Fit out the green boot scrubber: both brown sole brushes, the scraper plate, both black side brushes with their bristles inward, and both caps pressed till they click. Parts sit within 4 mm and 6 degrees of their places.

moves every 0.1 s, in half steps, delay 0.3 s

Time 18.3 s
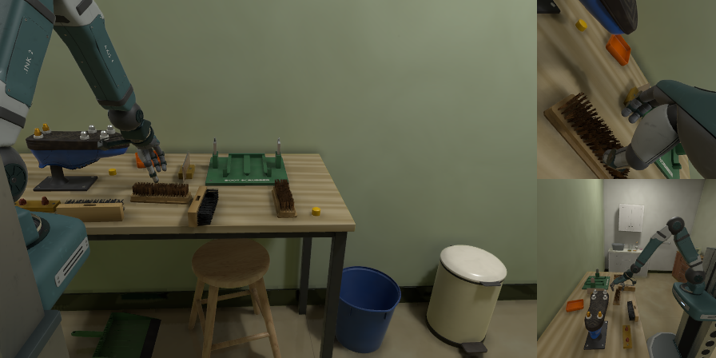C524 R424607501523597506492496600056t515511624i521582626m504582625e407483420

R499528498
R500518500
hold
hold
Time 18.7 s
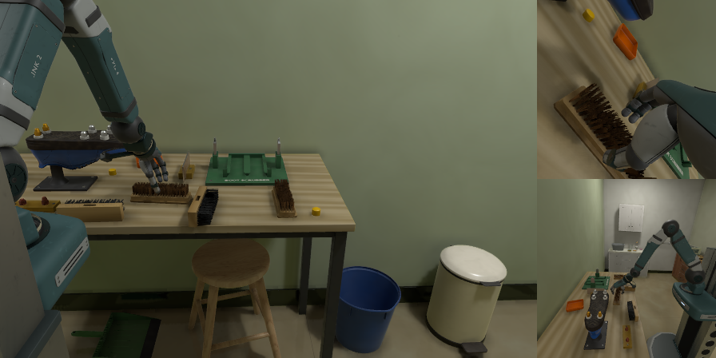C524 R424615501523597505493497600056t515511624i521582626m504582625e409487426

Rt500506500i500495500m500495500
hold
Rt500506500i500495500m500495500
Rt500504500i500495500m500495500
Rt500504500i500495500m500495500
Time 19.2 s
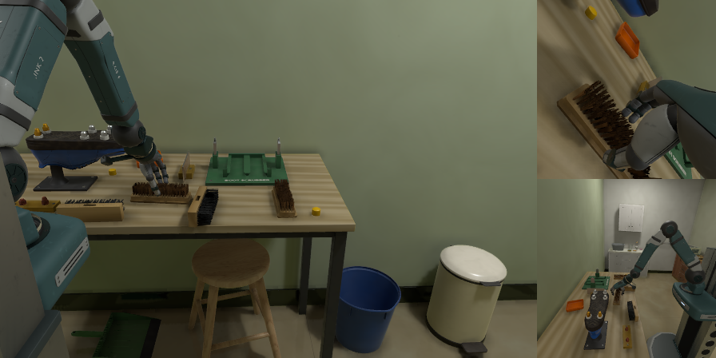C524 R424616501523597505493497600054t515512624i521581626m504581625e409488428

Ri500494500m500495500
Rt500504500i500494500m500495500
Rt500499500i500499500m500495500
Ri500498500m500499500
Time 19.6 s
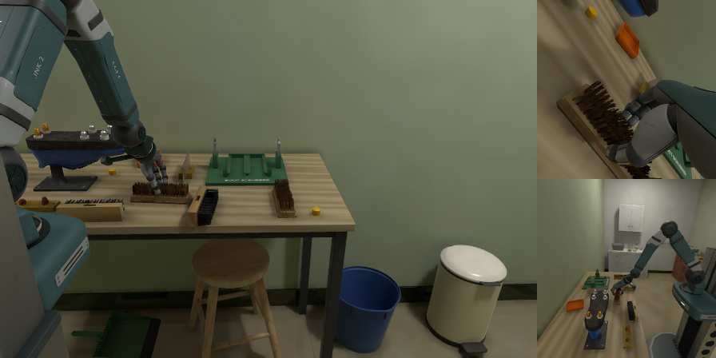C524 R424616501523597505493497600041t515518624i521575626m504574625e409488428

Rt500505499i500496499
hold
Rt500507499m500499499
hold
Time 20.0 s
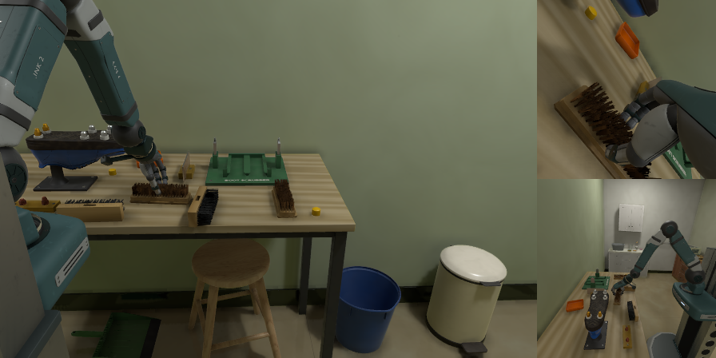C524 R424616501523597505493497600038t515518624i521571626m504570626e409488428

hold
Rt501505500
hold
R502498499
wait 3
R501500502499508506500
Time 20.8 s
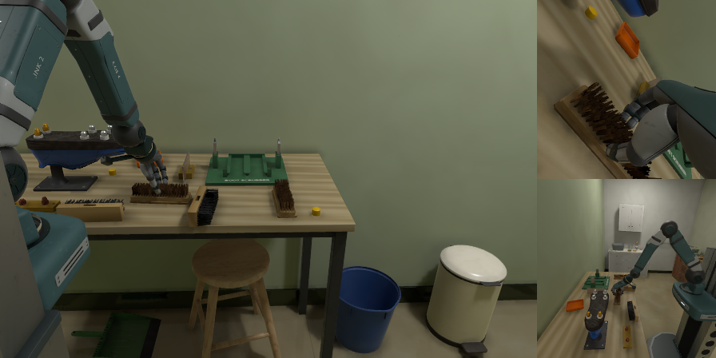C524 R424616501523597505493497600037t515519624i521571625m504571625e409488428

R503500500500516513500
R503498500500522517500
R503498500502526519500
R506498501503528520500
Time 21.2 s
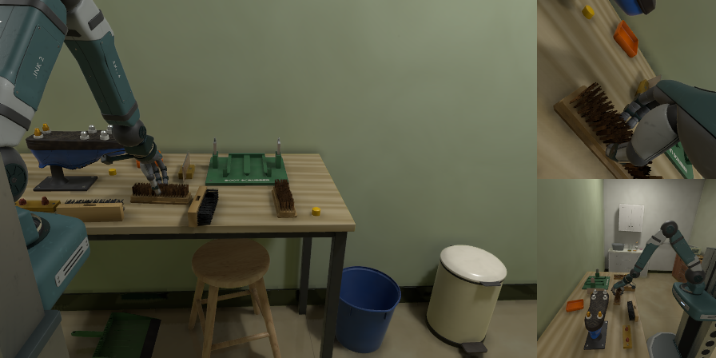C524 R424616501520598504497497600037t515519624i521571625m504571625e409488428

R506500501504528519500
R504500499506528521500
R503500498506528521500
R504498499507528520500
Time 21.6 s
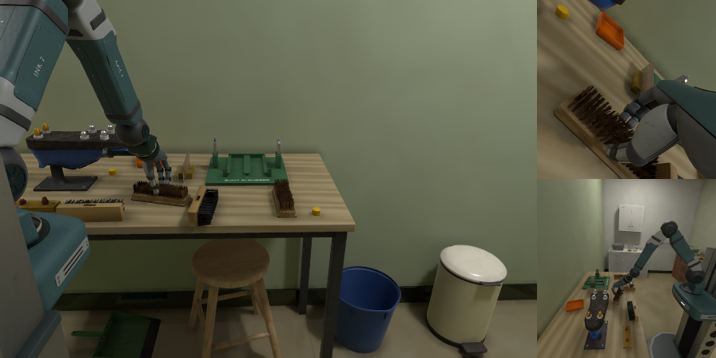C524 R425616501506600503516496599037t515519625i521571626m504570625e410488427

R504500499507528520500
R503500498507526520500
R503500498509526518500
R503500498512526519500
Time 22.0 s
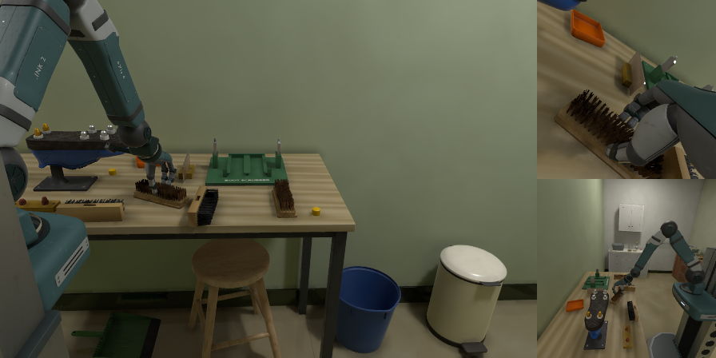C524 R425616501493599508536496593037t515519625i521571626m504570625e411488427

R502500496513526520500
R502500496514526519500
R504502495514526519500
R504502495516524518500
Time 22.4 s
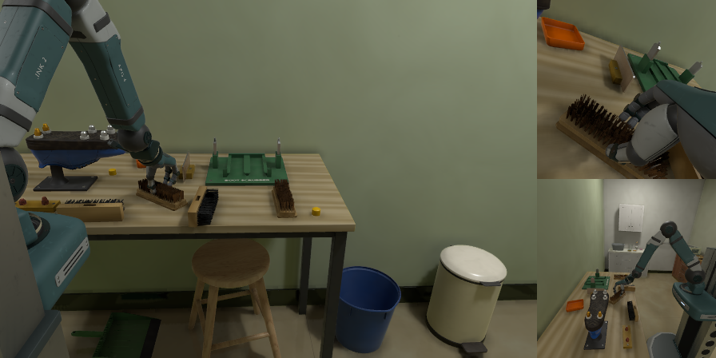C524 R425616501481597517554496584037t515519625i521571626m504571625e412489427

R502502496518524517500
R502502496519522518500
R502502496520522517500
R502502496522520519500
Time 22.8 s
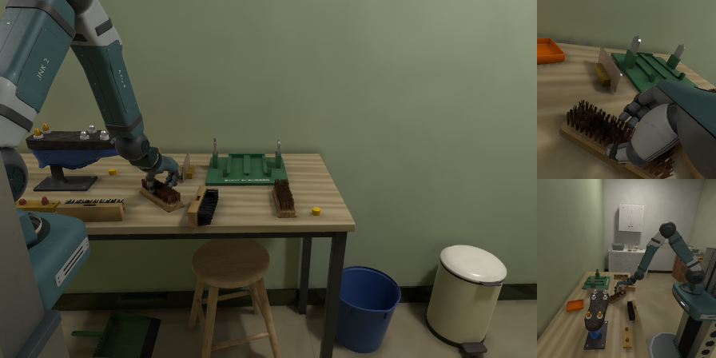C524 R425616500472591532570496572037t515519625i521571625m504571625e413490428

R501504494520518517500
R500502497518514514500
R500502497514510509500
R500500497509506506500
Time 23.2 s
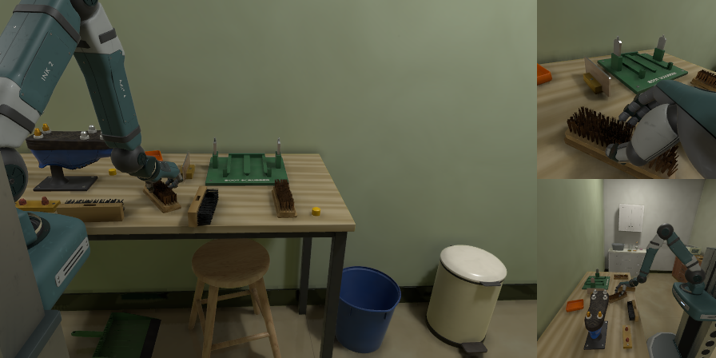C524 R425616500467580550580496559037t515519625i521571625m504571625e414492431

hold
R500500500500500500500
hold
R500498500t501507499i500495499
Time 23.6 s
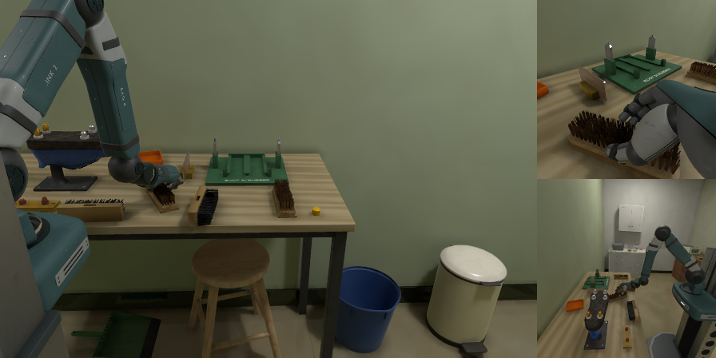C524 R426616500466574559584496554037t515519625i521571625m504571625e415495433

R500484500t502511498i500493499m500497500
R500466500t502512498i499492499
R498444501m500496500
R500428500
R499416498t501511498i500492498
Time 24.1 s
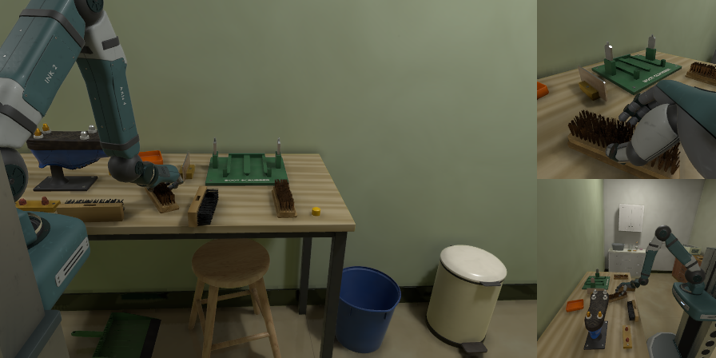C524 R426615500466574558584496554036t515520624i521571625m504571625e415494433

R500408500
R500404500t500511498m501492498
R500404500
R498406501
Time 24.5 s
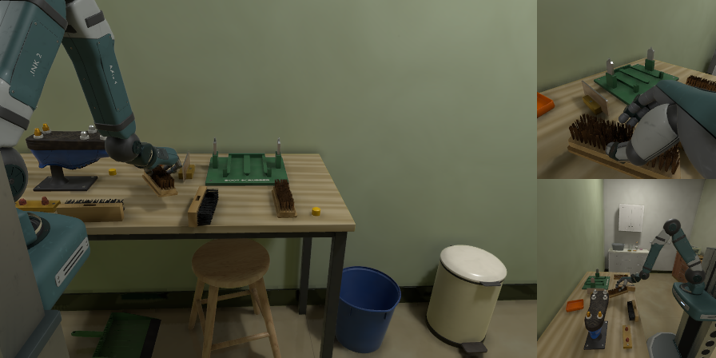C524 R426601500466574558584496554033t516521624i521567625m504571626e411484421

R498412501
R499432498
R500452500
R500474503
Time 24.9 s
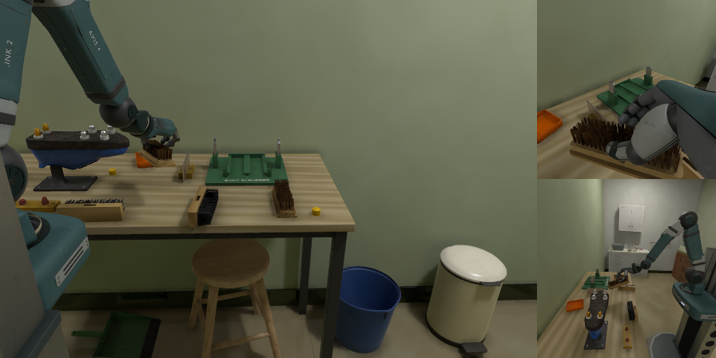C524 R426581500466574558584496554032t516522624i521566625m504571626e406474402

hold
hold
Rt499511498i500497500m500492497
B501500499
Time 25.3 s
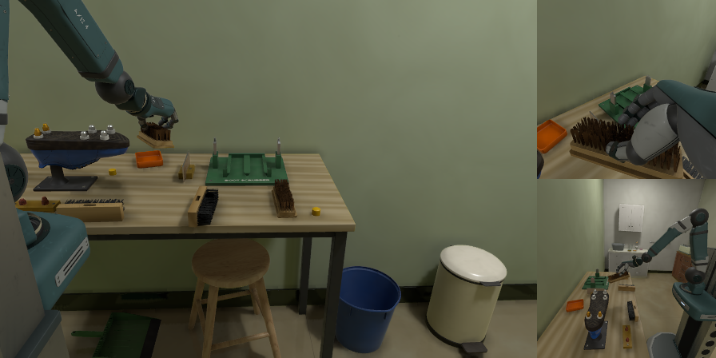C524 R426570500466574558584496554032t516522624i521566625m504571626e403472393

B507500492
B519500478
R501502502 B534499462
B546498449
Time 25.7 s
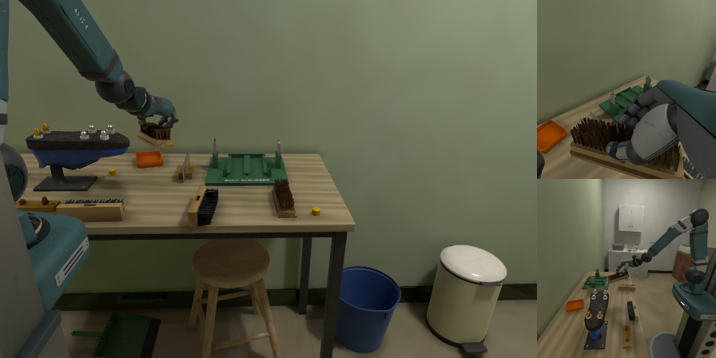C524 R426570500466574558584496554032t516522624i521566625m504571626e403472393

R502502503 B555497440
R503500500 B560496434
B562496432
B560496435
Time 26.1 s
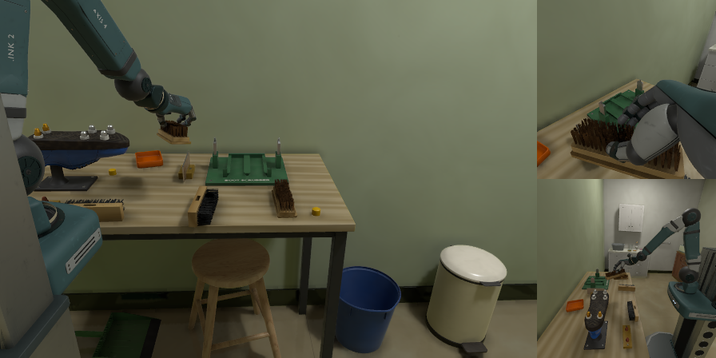C524 R440570509472574561589496545032t516522624i521566625m504571626e407472405

B555497441
B546498451
Rt498511498 B535499463
B521499476
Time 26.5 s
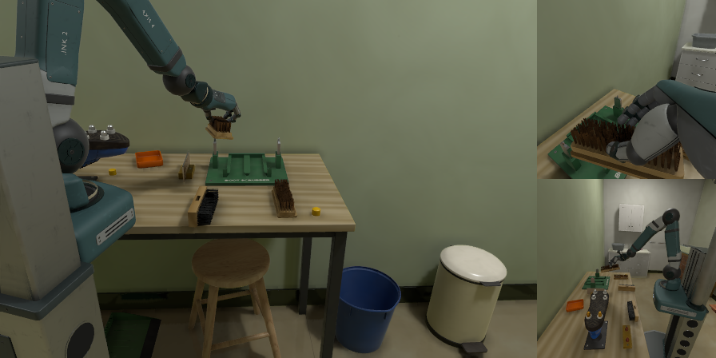C524 R471570524485574566596496526032t516522624i521566625m504571626e418472428

R498496497 B508500489
R496496498 B500500490
B498500480
R502500499 B500500465
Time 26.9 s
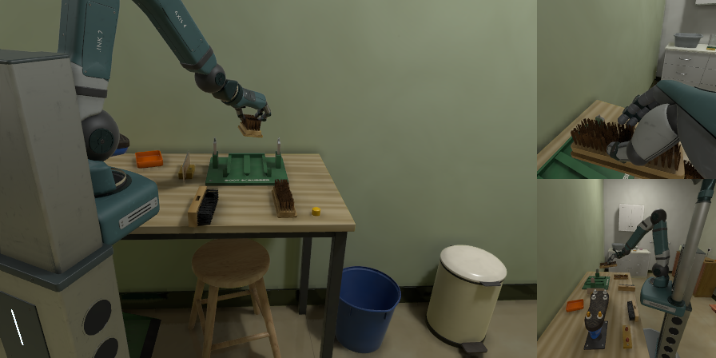C524 R491571530493574567599496515032t515522624i521566625m504571626e426472441

B501500453
R502500499 B500500443
B499500435
B500500428
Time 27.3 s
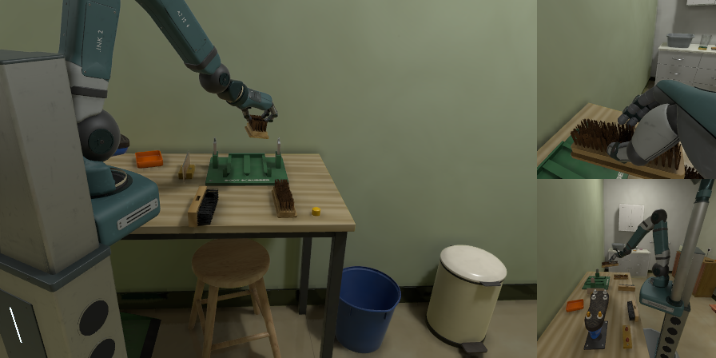C524 R499570524498574567600496508032t514522624i521566625m504571626e429472439

R502500499 B500500424
B500500422
B500500423
Rt501511498i500498499m501491497 B500500425
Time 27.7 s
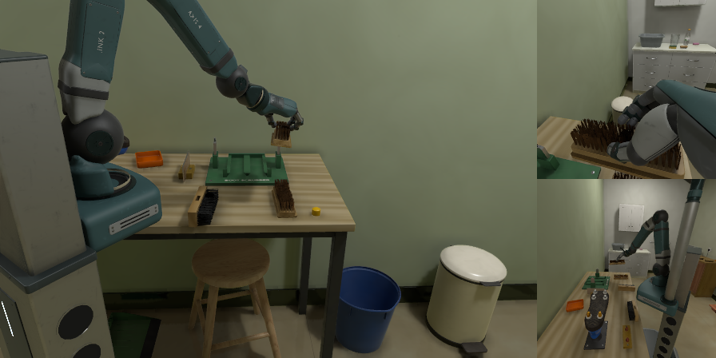C524 R516570507509574567600496491032t514522624i521566625m504571626e432472436

B500500431
B500500438
R500498500 B500500447
B500500458
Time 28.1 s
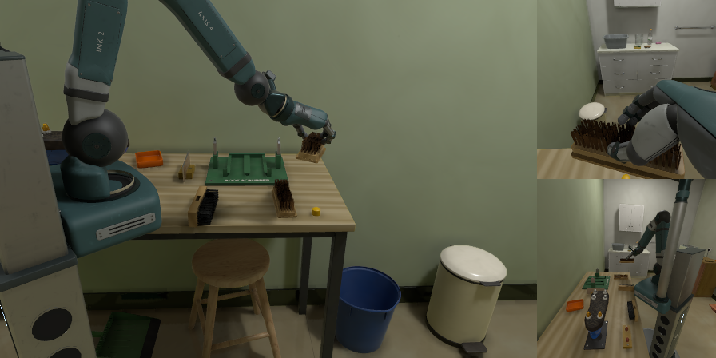C524 R534570480524574563595496469032t514522624i521566625m504571626e437472430

B500500470
B500500484
R498500501 B497500492
B488500488
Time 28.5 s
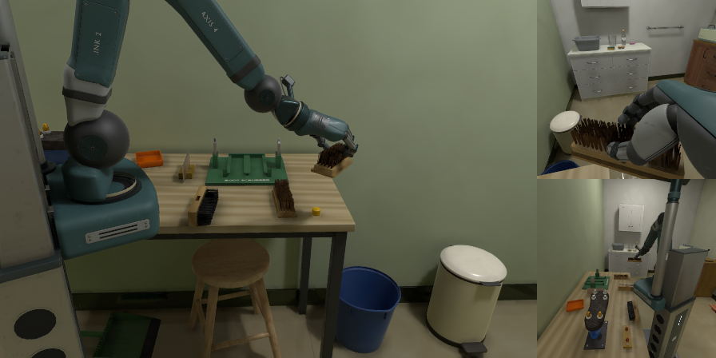C524 R544570459534574558589496454032t515521624i521566625m504571626e439472425

B475500474
R496496495 B461501458
B449502445
B442503437
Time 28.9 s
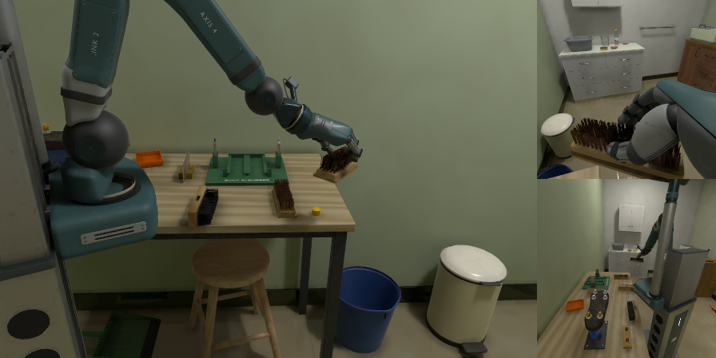C524 R544571453536574557587496450032t515521624i521566625m504571626e438472423

R499498498 B438504433
B438504433
B442503438
B450503447
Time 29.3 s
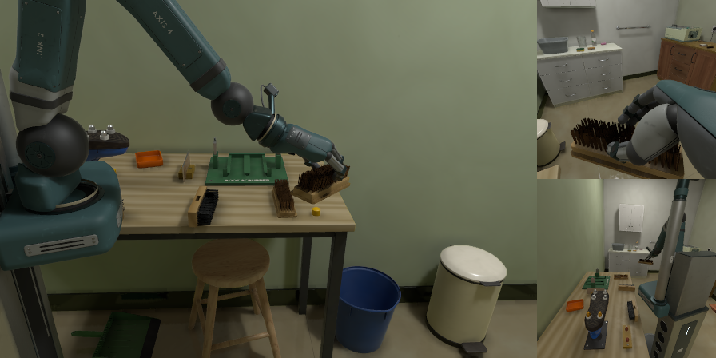C524 R530570424544574551578496438032t515521624i521566625m504571626e421472410

B459502457
B473501472
R501500502 B487500488
R504502505
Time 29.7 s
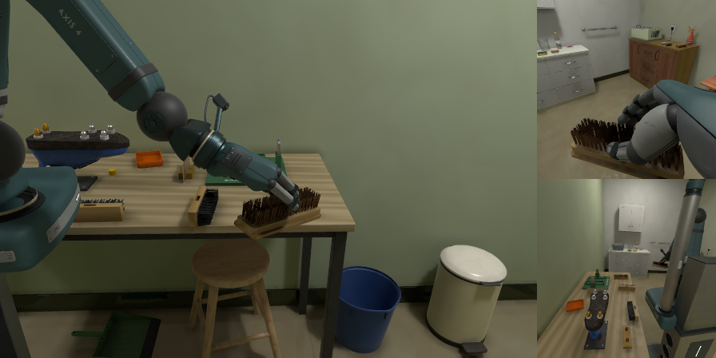C524 R505570388554574541564496423032t515521624i521566625m504571626e394472396

R504502502
hold
hold
hold
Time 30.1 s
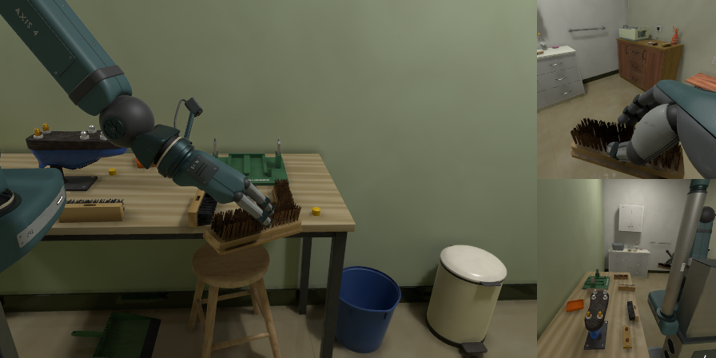C524 R499570383555574539562496421032t515521624i521566625m504571626e390472395

hold
R495506526500494500500
R489516556500488500500
R486524581502482499500
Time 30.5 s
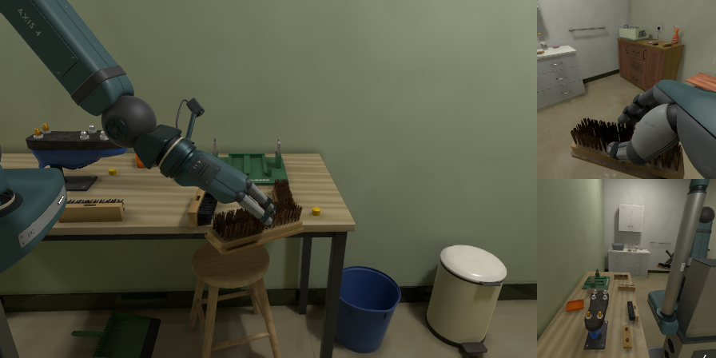C524 R500570383555574539562496421032t515521624i521566625m504571626e391472395

R483528598502480499500
R484528605502476499500
R482530609502476499500
R483530610502474499500
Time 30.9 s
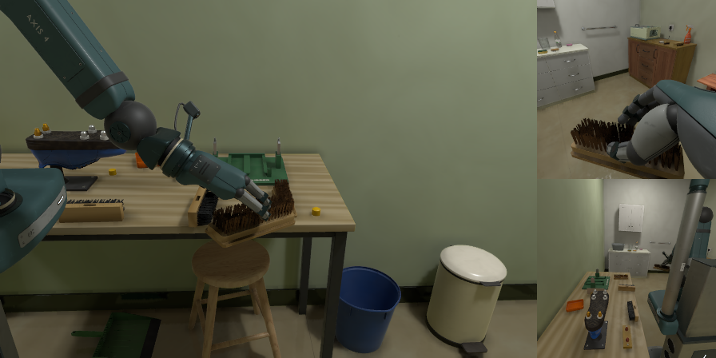C524 R497574396551573544569496428032t515521624i521566625m504571626e391472397

R483530610502474499500
R483528610502474499500
R481530612503474498500
R481530612503476498500
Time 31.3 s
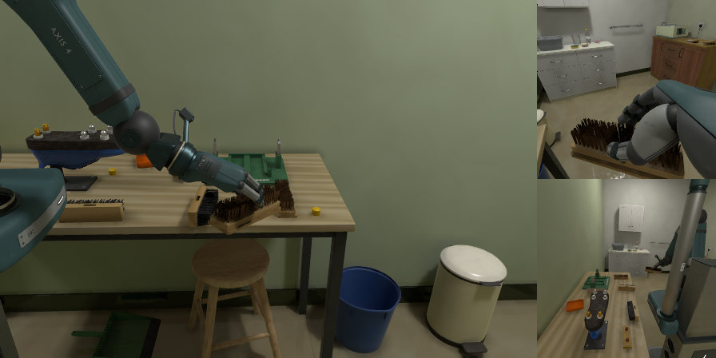C524 R493580418543573553580495441032t515521624i521566625m504571626e396473400

R481528612503476500500
R481528612503476500500
R481528612502476499500
R482530609502476499500
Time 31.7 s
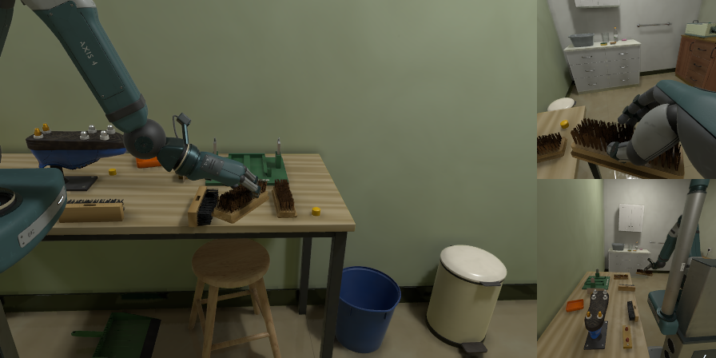C524 R489588443532572562591495458032t515521624i521566625m504571626e404476408

R480530610502476499500
R481528612502478499500
R481528612503478500500
R480530610503480500500
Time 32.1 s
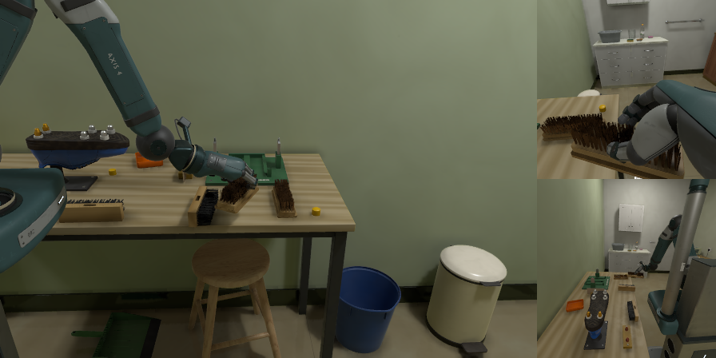C524 R485594466522571567596495474032t515521624i521566625m504571626e411481418

R479530608503480500500
R482528609502480499500
R482528609502482499500t501512498
R482528606503482500500
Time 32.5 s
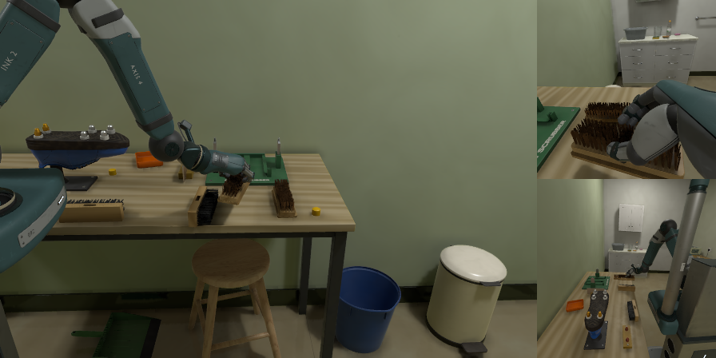C524 R481600486512570570599495487032t515521624i521566625m504571626e414486427

R481528602503484500500
R486520581503488500500
R489514558502492499500
R494506529502496499500
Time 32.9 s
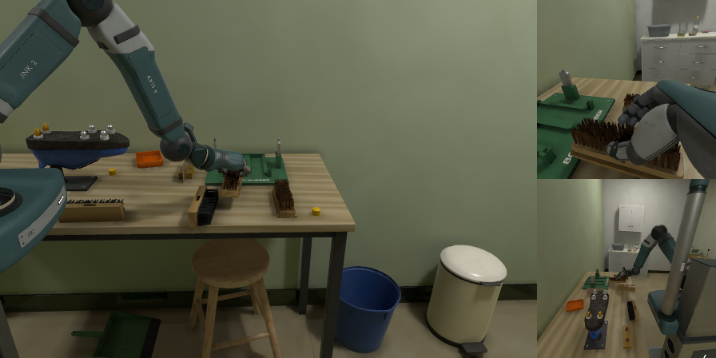C524 R477606508503569572600495501032t516522624i521566625m504571626e417494439

R497502512t501510498i500496499m500492497
hold
Rt504510498
R501502504
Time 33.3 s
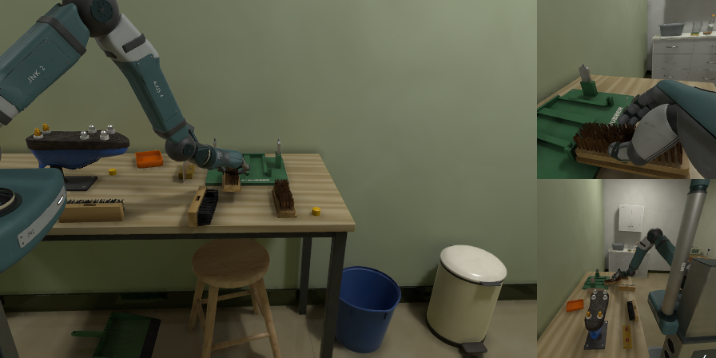C524 R475608517500569573600495506031t513522624i521565625m504572626e418499445

R508504501507504500500t505510498i499500500
R515504496513508500500
R518504494514510502500
R518502494514508502500
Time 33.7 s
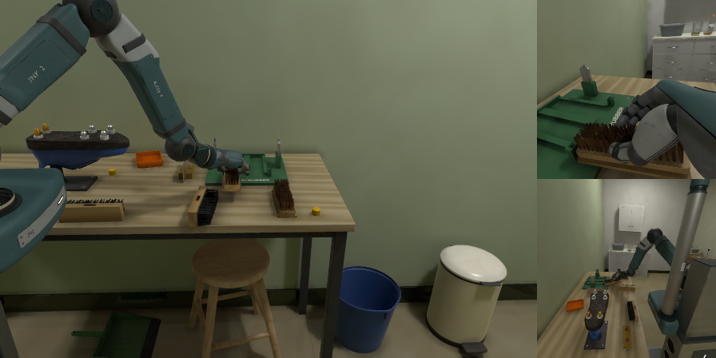C524 R475608518500568573600494505030t513522624i521562624m504572625e418499445

R514502495508506501500
Ri501499500m500490497
hold
hold
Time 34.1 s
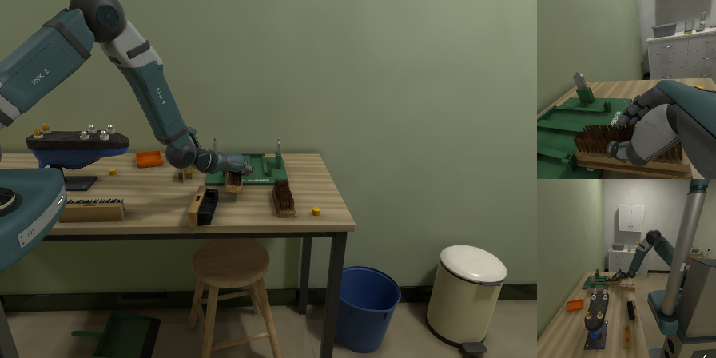C524 R478609517504561579600495499030t515523624i520563624m504573626e420502446

R509508498503502500500
R513516500504502499500
R511514512
R505504524500498500500
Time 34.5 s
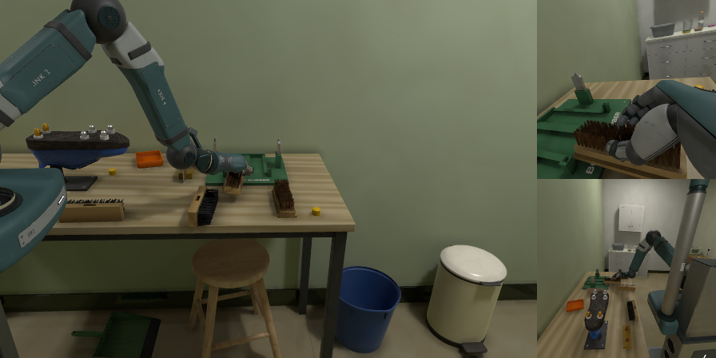C524 R479609517504561579600495499029t517523624i521562624m503572626e420502446

R502500529500496500500t499509499
R500500533503496500500
R497506550506496501500
R493508563506494501500
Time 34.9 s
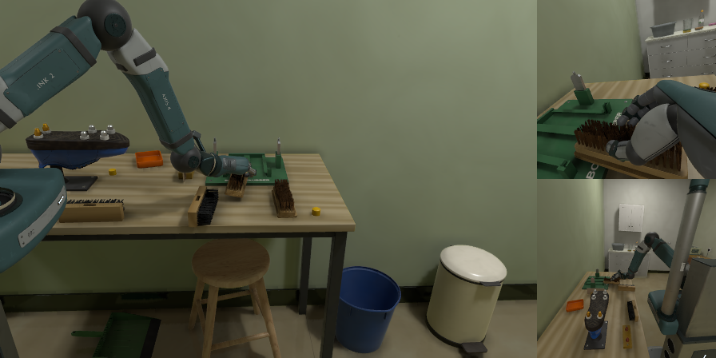C524 R481611520504560580600495499029t517523624i521562624m503571625e422505448

R493508573506494501500
R494510582504492502500
R495512586501492502500t501513498m501495500
R504506505500500500500
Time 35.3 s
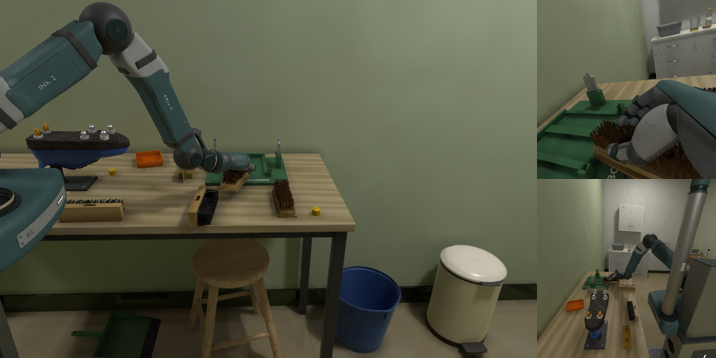C524 R480610529502557582600495502030t514520624i522561624m503569624e421508451

hold
hold
R502506506
hold
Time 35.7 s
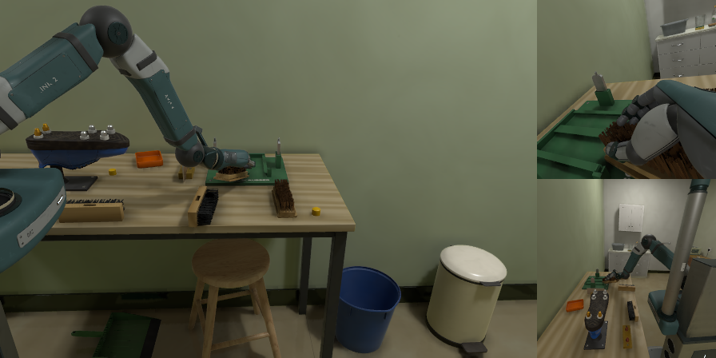C524 R479610533500556583600495503030t516521625i521562624m503571625e420509453

hold
R501504504
R500502503
hold
R498502501
R498502491500502500500
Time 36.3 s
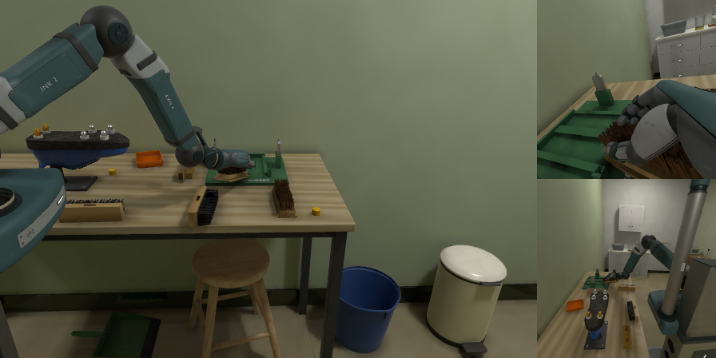C524 R479610532500556583600495503030t516521625i521562624m503571625e420509453

R498500481t500510498m501494499
R503498468500504500500t500509499
R510498460500506500500t500507499m501492498
R518500454500508500500
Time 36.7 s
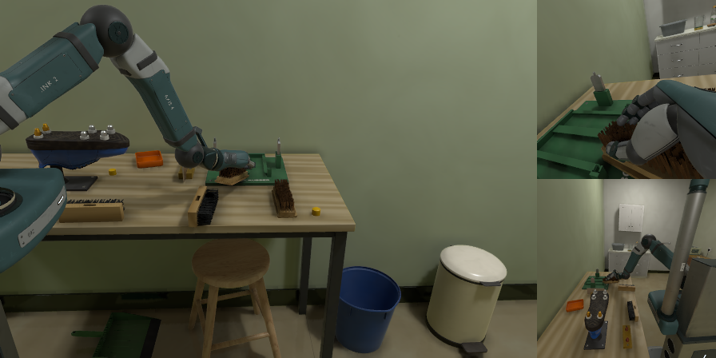C524 R479610531501556583600495502030t516522624i521563624m503572626e421509452

R525502451500510500500
R526502448498510501500
R527500450498510501500
R525504454500510500500
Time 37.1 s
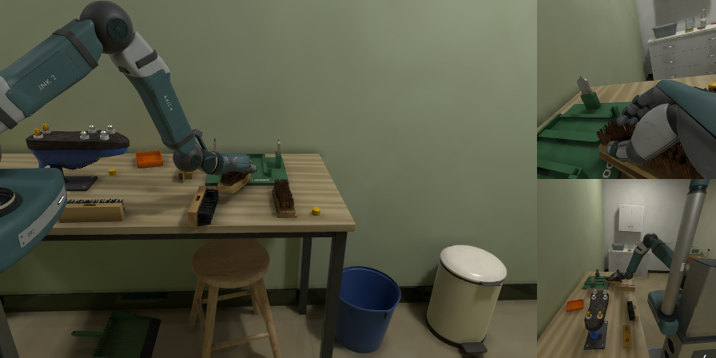C524 R482610523505556583600495498030t516522625i522563624m503572626e422507449

R524506459500508500500
R518512467500506500500
R512514476500504500500
R508516487
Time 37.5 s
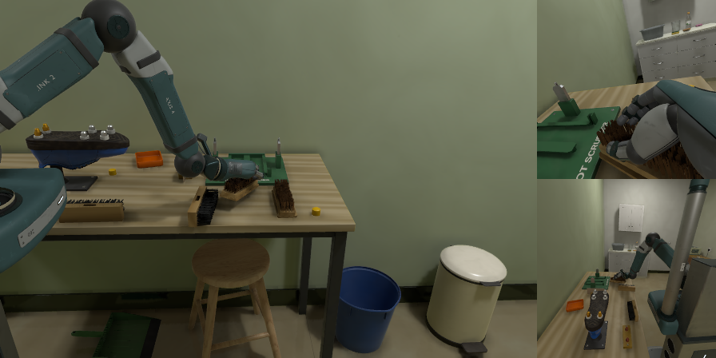C524 R488611512511556582599495490030t516522625i522563624m503572626e425506445

R505518494t500506499m501493498
R502514496500500500500t500503500i499500500m500497499
Rt501500500i500501500m500501500
R500504500t501498500i500503500m500503500
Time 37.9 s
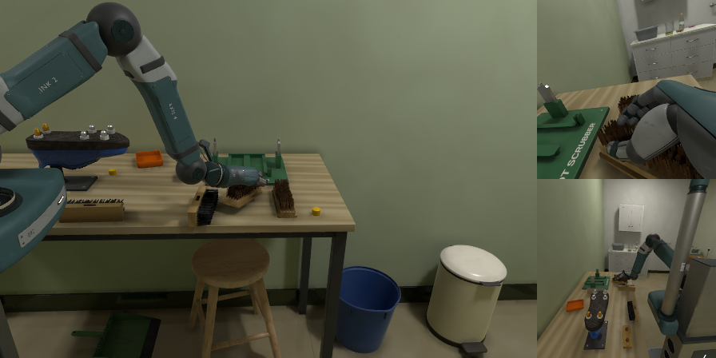C524 R490614508513556582599495488030t516522625i522563624m503572626e427508444

Rt501496500i500505501m500505500
Rt500488499i500518501m500512499
Rt499491500i499521501m500509499
Rt499495500i499520500m501505499
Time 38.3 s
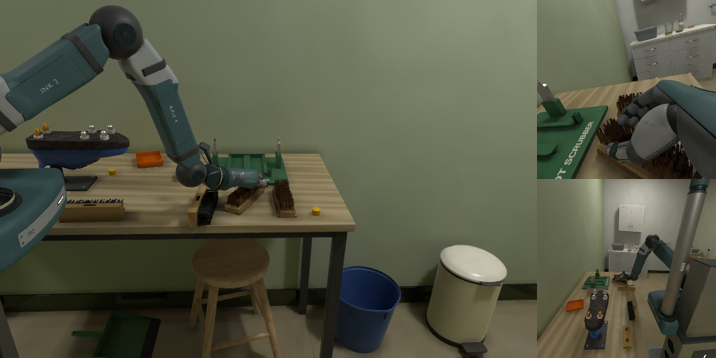C524 R490615508513556582599495488034t516520625i522564624m503574627e428509445

Rm501500499
Ri499500500
Ri500496500m500499500
Ri500495500
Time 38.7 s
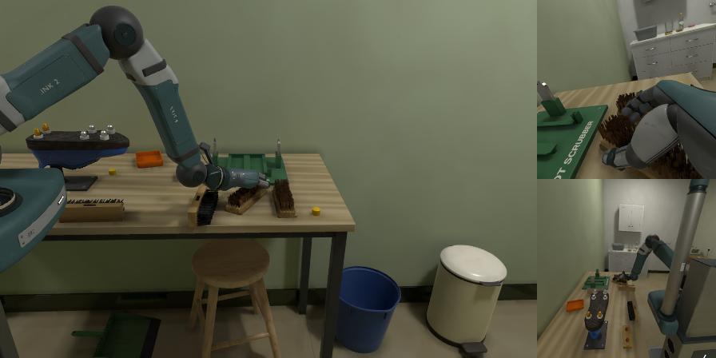C524 R490615508513556582599495488059t515511625i521586625m504584625e428509445

hold
hold
R491504502
R481508504500498500500
R473508508500496500500
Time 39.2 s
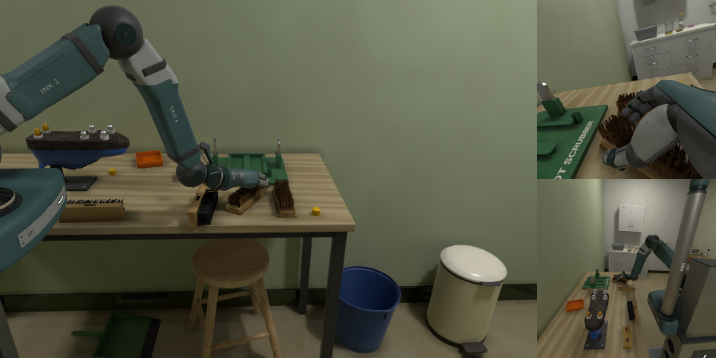C524 R490615508513556582599495488056t515511625i521583625m504582625e428509445

R467504510498494501500
R467502510498494501500
R469500508
R481492504i500499501
